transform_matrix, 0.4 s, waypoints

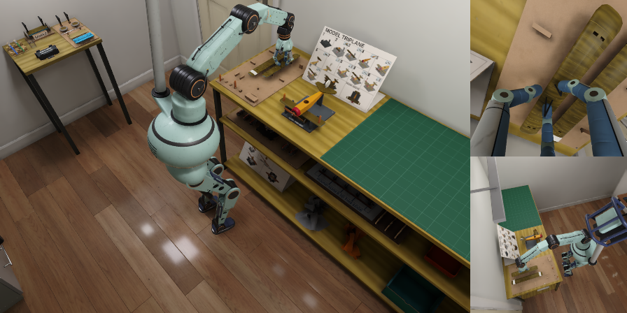R 619 190 859, 1 -5 -100, -20 98 -5, 35, tips 0 -20 145, 25 11 147, -26 11 147. Base. Camera -410 -1110 2016, 30 57 -77, 86 -51 -4
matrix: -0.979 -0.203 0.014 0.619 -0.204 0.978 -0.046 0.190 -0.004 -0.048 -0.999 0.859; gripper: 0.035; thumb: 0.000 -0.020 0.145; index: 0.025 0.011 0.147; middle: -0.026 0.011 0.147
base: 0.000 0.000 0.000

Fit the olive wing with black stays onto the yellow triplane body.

matrix: -0.998 0.065 0.018 0.552 0.064 0.997 -0.033 0.136 -0.020 -0.032 -0.999 0.944; gripper: 0.020; index: 0.017 0.010 0.145; middle: -0.017 0.010 0.145
